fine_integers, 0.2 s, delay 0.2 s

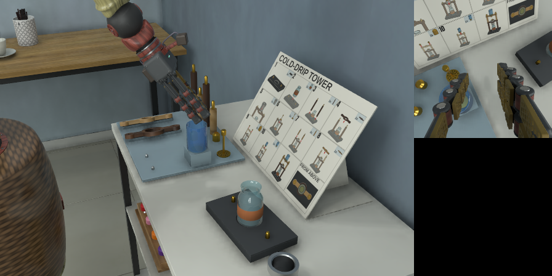R 567 -29 197, 50 -33 -80, -54 -84 1, 42. Base. Camera 83 -908 664, 44 76 -48, 86 -51 -2
56749,-2865,19720,27059,-7945,8874,4191,0,0,0

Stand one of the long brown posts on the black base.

59344,6865,21677,27817,-6044,9432,4189,6,-3,0
